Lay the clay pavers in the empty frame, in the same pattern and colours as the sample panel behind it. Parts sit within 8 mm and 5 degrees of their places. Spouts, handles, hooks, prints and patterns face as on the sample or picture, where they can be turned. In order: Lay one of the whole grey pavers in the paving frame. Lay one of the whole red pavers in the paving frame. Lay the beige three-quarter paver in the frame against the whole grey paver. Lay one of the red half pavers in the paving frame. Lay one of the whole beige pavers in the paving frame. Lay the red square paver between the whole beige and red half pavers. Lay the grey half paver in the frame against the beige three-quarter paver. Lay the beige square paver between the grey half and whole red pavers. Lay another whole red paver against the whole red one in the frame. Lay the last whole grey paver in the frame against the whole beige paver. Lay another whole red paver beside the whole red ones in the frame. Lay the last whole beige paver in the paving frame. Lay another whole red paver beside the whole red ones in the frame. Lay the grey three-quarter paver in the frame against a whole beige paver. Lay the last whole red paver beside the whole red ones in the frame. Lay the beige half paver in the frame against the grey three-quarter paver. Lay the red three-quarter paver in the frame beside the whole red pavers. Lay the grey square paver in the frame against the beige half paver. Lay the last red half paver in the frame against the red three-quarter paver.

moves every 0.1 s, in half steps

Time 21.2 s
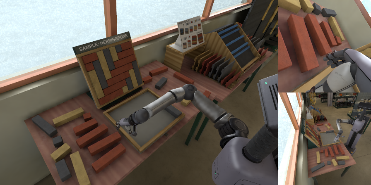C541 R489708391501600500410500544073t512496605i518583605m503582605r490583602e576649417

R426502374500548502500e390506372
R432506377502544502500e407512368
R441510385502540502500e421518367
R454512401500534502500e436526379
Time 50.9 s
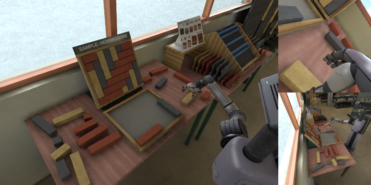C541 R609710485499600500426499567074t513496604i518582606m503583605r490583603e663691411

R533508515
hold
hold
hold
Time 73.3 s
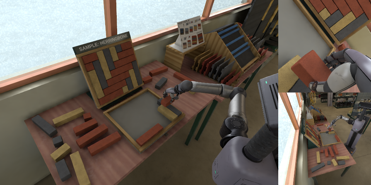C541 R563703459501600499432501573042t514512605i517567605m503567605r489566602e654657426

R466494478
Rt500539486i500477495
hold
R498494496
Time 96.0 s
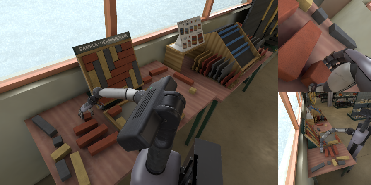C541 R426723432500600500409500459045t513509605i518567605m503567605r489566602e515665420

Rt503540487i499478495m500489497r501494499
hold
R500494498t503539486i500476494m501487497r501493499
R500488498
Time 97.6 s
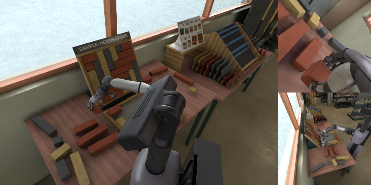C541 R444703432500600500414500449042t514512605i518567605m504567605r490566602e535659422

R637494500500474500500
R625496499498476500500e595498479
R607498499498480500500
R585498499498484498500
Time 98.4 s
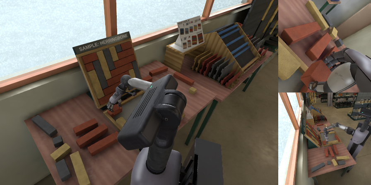C541 R475702432500600500426500433042t514512605i518567605m504567605r490566602e556659417

hold
R502496498
Rt500539486
hold
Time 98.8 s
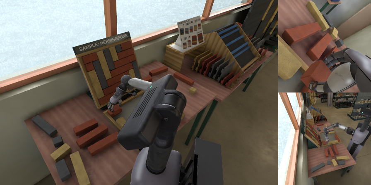C541 R475702432500600500426500433042t513512605i518567605m504567605r490566602e556659417

R500498498
R502504496500496502500
R506516497502494502500
R508538497
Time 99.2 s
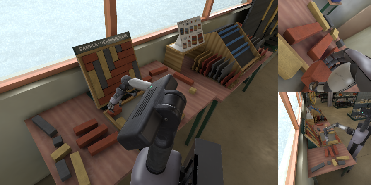C541 R476703432499600500427500432042t513512605i518567605m504567605r490567602e557659417

R506556497502496500500
R502566496
R500564496
R500556498
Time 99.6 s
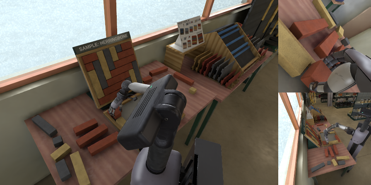C541 R476714432500600501428500431042t513512605i518567605m504567605r490567602e557660417

R500546498
R498532496
R494520495
R494514495
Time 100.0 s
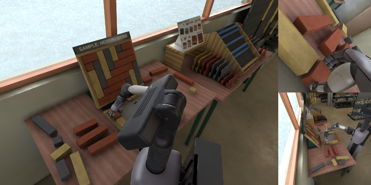C541 R476719432500600501428500431042t513512605i518567605m504567605r490567602e556660417

R496510496
hold
hold
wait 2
R500502498t501530492i499482497m500490498r500494499
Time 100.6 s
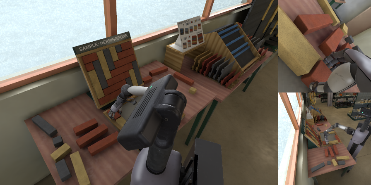C541 R476720432499600501428500431042t513512604i518567605m504567605r490567602e555660418

Rt500511499i500494500m500497500r500498500
Rt500499500i500501500m500501500r500501500
Rt500498500i500502500m500502500r500502500
Rt500498500i500503500m500503500r500504500
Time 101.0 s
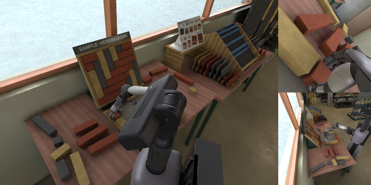C541 R476721432499600501428500431046t512509605i518568605m503568605r489568602e555660418

Rt500497500i500504500m500504500r500505500
R498494498t500488499i500513500m500513500r500511500
R498484498t500487499i500518499m500519499r500512500
R498466498t500491500i500516499m500519499r500508500
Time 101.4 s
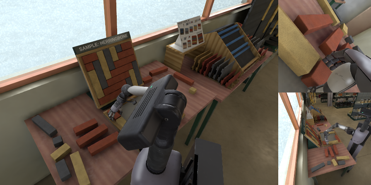C541 R476720432499600501428500431067t512500604i518580605m503580605r489578602e555660418

R498450498t500497500i500503499m500505499
R491446489i500495500m500495500
R480450476t500501500
R462458456500502500500m500495501
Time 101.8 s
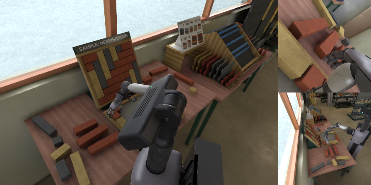C541 R475714431499600501428500431073t512497604i518582605m503584605r489581602e556660417

R446466436
R428474416500504500500
R416482399
R411490388498504500500
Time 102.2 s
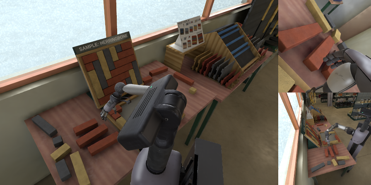C541 R465708420500600501427501432071t512497604i518581605m503581605r489581602e551659419

R409494384498504500500
R412498380498506500500
R412498378
R414498377500506502500
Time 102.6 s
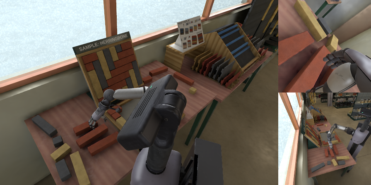C541 R451708402500600500425501434071t512497604i518581605m503581605r489581602e540659422

R414498377e401498506
R418498375500506500500e395500501
R420500373
R421498371498506500500
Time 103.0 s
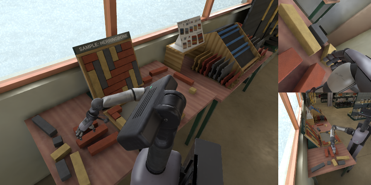C541 R438708383501600501423501436071t512497604i518581605m503581605r489581602e524658422

R423500372
R425500370500504502500
R429502372500504502500e382496458
R434506375500504502500
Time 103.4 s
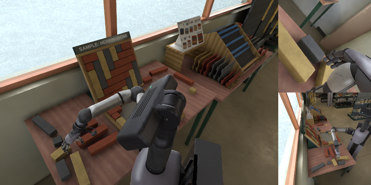C541 R426708363501600500422501437071t512497604i518581605m503581605r489581602e505656417

R441510385500506502500
R452512401
R462512422
R473510445
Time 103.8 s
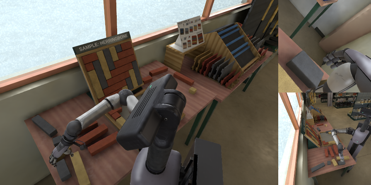C541 R417710347500600500421500439071t512497604i518581605m503581605r489581602e491656410

R483508466
R492504481
hold
hold
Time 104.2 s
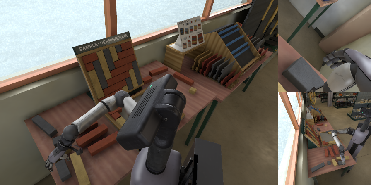C541 R415711343500600500420500439071t512497604i518581605m503581605r489581602e487656407

hold
R502512498500502500500t500505500i500494500m500496500r500497500
R502526498t500506500i500493500m500495500r500496500e500518500
R504542498t500506500i500493500r500496500e498526500
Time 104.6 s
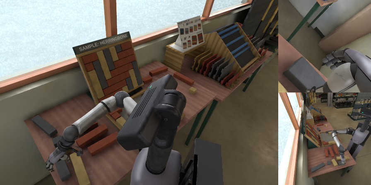C541 R415713343500600500420500440061t512502604i518575605m503577605r489578602e487657407

R502552498500502500500t500505500m500495500r500496500
R502550498t500506501i500496501m500499500r500495500
R502546498t501517499i500490500m500495499
R502532498t500505500i500497500m500499500
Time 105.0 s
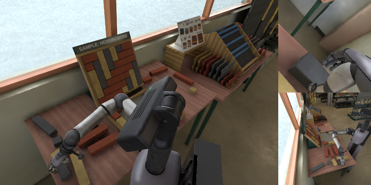C541 R415721343500600500420500441046t513512605i518568605m504573605r489573602e487661407

R500522498t500497500i500502500m500498500
R500516498t500494500i500505500
Rt500495500
Rt500498500i500501500
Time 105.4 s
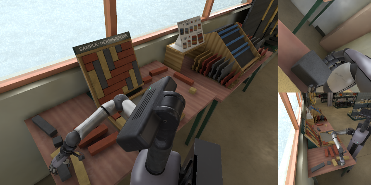C541 R415723343500600500420500441054t512506605i518573605m504572605r489573602e486662407

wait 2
Rt500505500i500495500m500495500r500495500
hold
Ri500495500m500495500r500495500
Rt500504500i500495500m499500500r500495500
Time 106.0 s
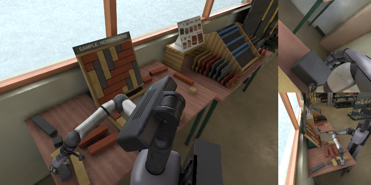C541 R415723343500600500420500441047t512509605i518569605m504569605r489569602e486662407

Rt500506500i500497500m500498500r500495500
Rt502522497i499489499m500494499r500497499
Rt503536489i499481496m501489497r500495499
Rt503539487i499478495m500489497r501494499
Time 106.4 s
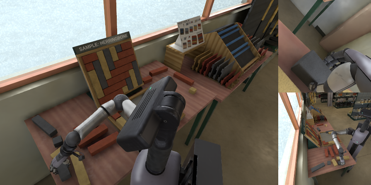C541 R415723343500600500420500441043t513512605i517567605m503568605r489567602e486662407

R502496498t503539486i500476494m500486497
R502492498
R502486498
R500476498
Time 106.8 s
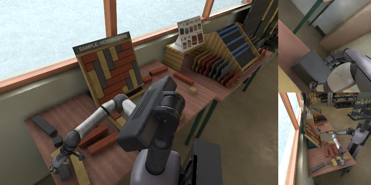C541 R415723343500600500420500441042t514512605i518567605m503567605r490567602e487662407

R500460498
R500444496
R502426502500502500500e509474507
R499412512500506500500
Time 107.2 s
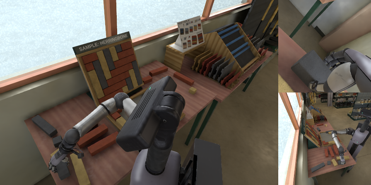C541 R415717343500600500419500441042t514512605i518567605m503567605r490567602e487659407

R497410530500510500500
R495418550500518500500
R494438560500520500500t501539485
R492458559500520500500
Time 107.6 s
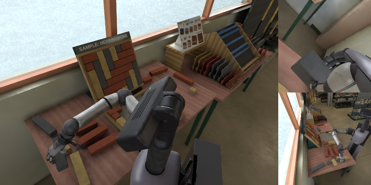C541 R414705349500600500415500447042t514512605i518567605m503567605r490567602e491654410

R493476548500516500500
R495486532500512500500
R498492516
hold
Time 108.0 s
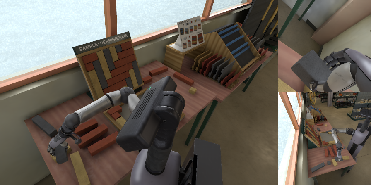C541 R413702356500600499411500453042t513512605i518567605m503567605r490567602e494653411

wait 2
R502494498
hold
Rt500539486
hold
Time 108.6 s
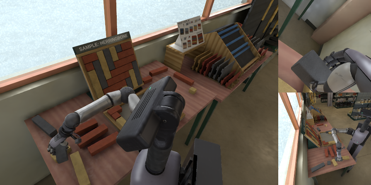C541 R413702357500600500411500454042t513512605i518567605m503567605r490567602e494653412

hold
R504494496
hold
hold
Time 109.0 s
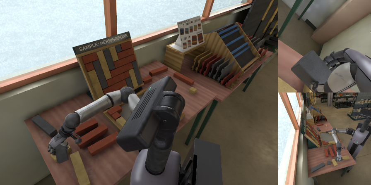C541 R413702357500600500411500454042t512512605i518567605m503567606r490567602e494653412

hold
hold
B499499500
B496496501
B491491503
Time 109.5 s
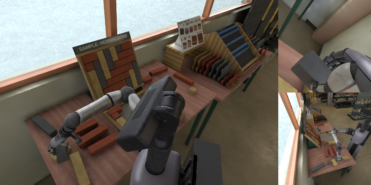C541 R414702357500600500411500454042t512512605i518567605m503567606r490567602e495653412

B487486504
B482482505
B478477506
B474473508
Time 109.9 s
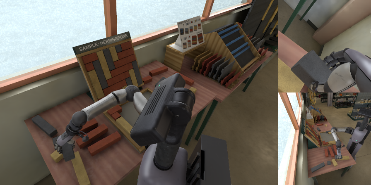C541 R422702360500600500412500452042t512512605i518567605m503567606r490567602e502653416

B470469510
B466465511
B463461511
B460458512
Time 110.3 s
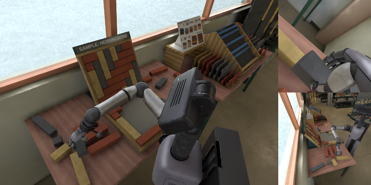C541 R438702366500600500413500450042t512512605i518567605m503567606r490567602e516653425

B457455513
Rt503539486m501486496r500494499 B455452514
B453450514
B451448515
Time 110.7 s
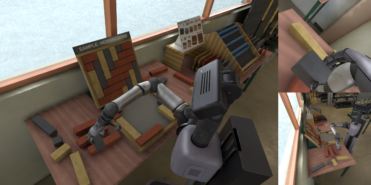C541 R459702375500600500416500447042t512512605i518567605m503567606r489567602e535653437

B449446516
B448445516
B447444516
B447444516
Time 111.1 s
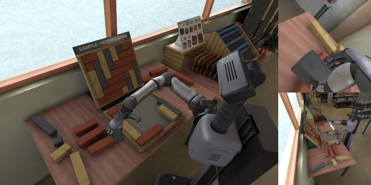C541 R483702387500600500418500443042t512512605i518567605m504567605r489567602e556653452

B447444516
B448445516
B449446516
B450448515
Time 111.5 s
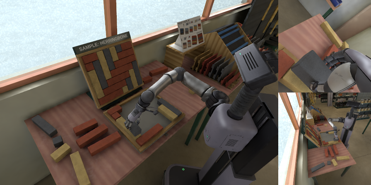C541 R508702400500600500421500439042t512512605i518567605m504567605r489567602e577653469

B451449515
B453451514
B456454513
B459457512
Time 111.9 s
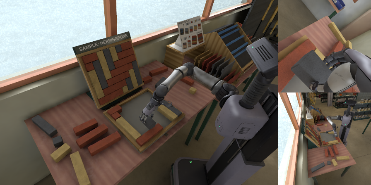C541 R529702413500600500423500436042t512512605i518567605m504567605r489567602e595653484

B462460512
B465463511
B469467510
B473471508
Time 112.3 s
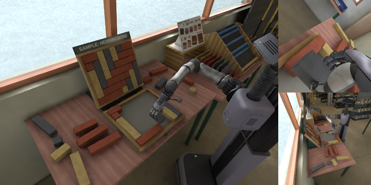C541 R544702423500600500425500433042t512512605i518567605m504567605r489567602e608653496

B477476507
B480480506
R500496496 B485485505
B489489503
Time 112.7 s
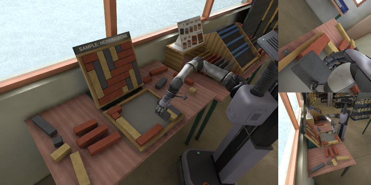C541 R553702429500600500427500432042t512512605i518567605m504567605r489567602e616653503

B494494502
hold
hold
hold
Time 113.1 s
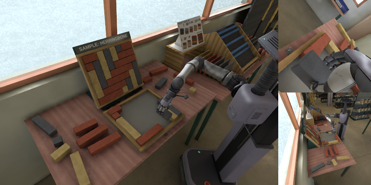C541 R554702430500600500427500432042t512512605i518567605m504567605r489567602e617653504

hold
hold
hold
hold
R506500499
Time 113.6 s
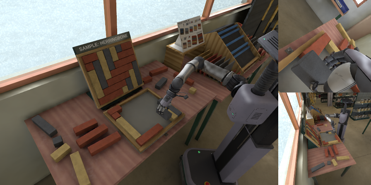C541 R554702430500600500427500432042t512512605i518567605m504567605r489567602e617653505

R512504503
R516512506502502502500
R516518506
R512532501
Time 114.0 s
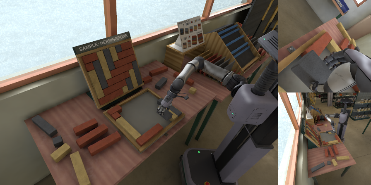C541 R555704431500600500427500432042t512512605i518567605m504567605r489567602e618653506

R506544501
R504554498
R502556498
R502552498
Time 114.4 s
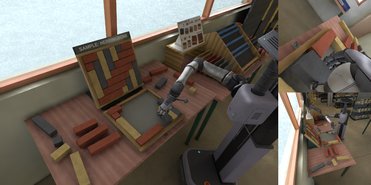C541 R556713431500600500426500432042t512512605i518567605m504567605r489567602e618656506

R502542498e496524498
R505530494
R507518493
R507510493
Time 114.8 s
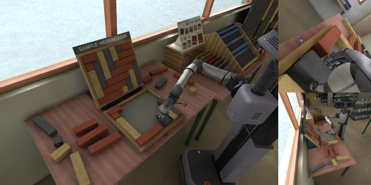C541 R556719431500600500426500432042t512512605i518567605m504567605r489567602e617659505

R507506495
hold
hold
hold
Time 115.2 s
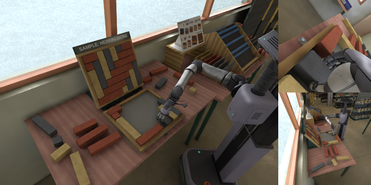C541 R557720430499600500426500432042t512512605i518567605m504567605r489567602e617660505

R502500498t502530492i500482497m500490498r500495499
R502502498t501511498i500494499m500496499r500498500
Rt500499500i500501500m500501500r500501500
Rt500498500i500502500m500502500r500502500
Rt500498500i500503500m500503500r500504500
R502500498502500498500t500497500i500504500m500504500r500505500
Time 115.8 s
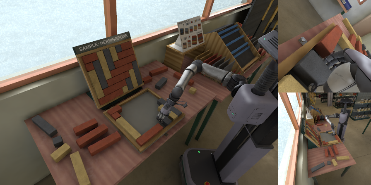C541 R557721430499600500426500432048t513509605i518569605m503569605r489569602e617660505

R498494496511500487500t500493499i500507500m500507500r500506500
R497488494523500476500t500495500i500504500m500504500r500502500
R497484494532502465500t500498500i499500500m500500499
R499484494534502463500t500501500i500498500m500498500
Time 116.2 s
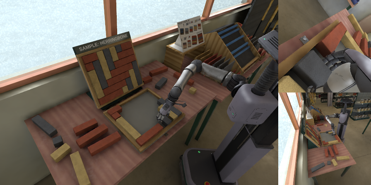C541 R557720430509599509427513433058t512504604i518574605m503574605r489574602e613657501

R506486501525500472500i500498500
R513490507516500484500
R519494514t500501500
R520496516
